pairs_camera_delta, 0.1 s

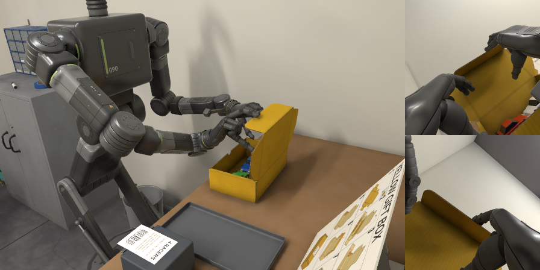R 153 -9 989, 84 28 -47, 4 -88 -47, 96, tips 15 -13 123, 24 107 124, 6 106 125, -10 40 66, -22 39 59. L 191 -23 1147, 47 78 -41, -26 56 79, 80, tips 15 1 122, 24 -94 125, 6 -94 125, -10 -40 67, -21 -39 60. Base. Camera 1390, -5 -91 -41

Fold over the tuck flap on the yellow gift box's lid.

R: position x=-3 y=+7 z=+6 rotation rx=+4.1 ry=-2.8 rz=+5.7 thumb thumb_x=+0 thumb_y=-1 thumb_z=+0 index index_x=+0 index_y=+0 index_z=+0 middle middle_x=+0 middle_y=+0 middle_z=+0 ring ring_x=+0 ring_y=+0 ring_z=+0 little little_x=+0 little_y=+0 little_z=-1 | L: position x=+0 y=+3 z=+2 rotation rx=+0.3 ry=+0.1 rz=+0.1 grip=+14 thumb thumb_x=-2 thumb_y=+14 thumb_z=-3 index index_x=+0 index_y=+0 index_z=+0 middle middle_x=+0 middle_y=+0 middle_z=+0 ring ring_x=+0 ring_y=+0 ring_z=+0 little little_x=+0 little_y=+1 little_z=+0 | base forward=+0 left=+0 turn_left=+0.0
